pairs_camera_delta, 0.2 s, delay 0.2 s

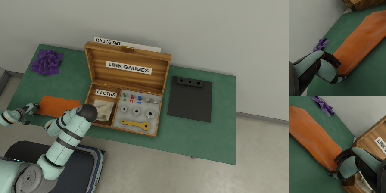R -478 138 1101, 0 36 93, 19 -92 35, 30, tips 13 18 104, 18 61 105, 3 59 105. L -712 96 1117, 0 36 93, -20 92 -35, 30, tips 13 -18 104, 18 -61 105, 4 -59 105. Base. Camera 1107, 0 -36 -93

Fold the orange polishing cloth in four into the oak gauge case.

R: position x=-1 y=+6 z=-6 rotation rx=-0.1 ry=+0.0 rz=+0.0 grip=+5 thumb thumb_x=+0 thumb_y=-2 thumb_z=+0 index index_x=-1 index_y=+3 index_z=+0 middle middle_x=+0 middle_y=+4 middle_z=+0 | L: position x=-1 y=+6 z=-5 rotation rx=+0.0 ry=+0.0 rz=+0.0 grip=+5 thumb thumb_x=+0 thumb_y=+2 thumb_z=+0 index index_x=+0 index_y=-2 index_z=+0 middle middle_x=-1 middle_y=-3 middle_z=+0 | base forward=+0 left=+0 turn_left=+0.0
